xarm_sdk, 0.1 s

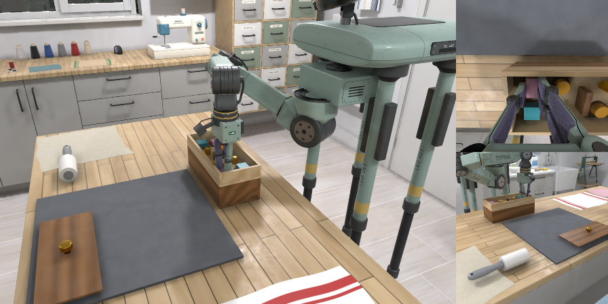R 542 47 104, 0 0 -100, 0 -100 0, 21. Base. Camera 871 840 585, -35 -82 -45, -92 39 0
arm.set_servo_cartesian([541.6, 47.2, 104.4, -179.9, -0.1, 0.1])
arm.set_gripper_position(149)
base.move(0.0, 0.0, 0.0)

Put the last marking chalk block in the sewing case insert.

arm.set_servo_cartesian([541.7, 47.1, 103.6, -179.9, -0.1, 0.1])
arm.set_gripper_position(229)
base.move(-0.2, 0.1, 0.0)
